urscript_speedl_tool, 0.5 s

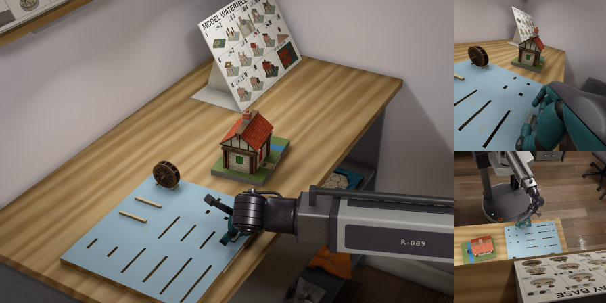R -8 1070 1248, -38 91 18, 44 0 90, 19, tips 17 21 105, 17 75 105, 6 37 87, -9 31 79, -18 32 71. Base. Camera 1954, -1 56 83, 100 2 0

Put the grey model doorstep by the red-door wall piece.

speedl(in_tool([-0.018, 0.001, 0.032, 0.01, 0.00, -0.02]), a=5)
rq_move(202)
set_thumb([0.000, 0.000, 0.000])
set_index([0.000, 0.000, 0.000])
set_middle([0.000, 0.000, 0.000])
set_ring([0.000, 0.000, 0.000])
set_little([0.000, 0.000, 0.000])
set_base([0.000, 0.000, 0.000])
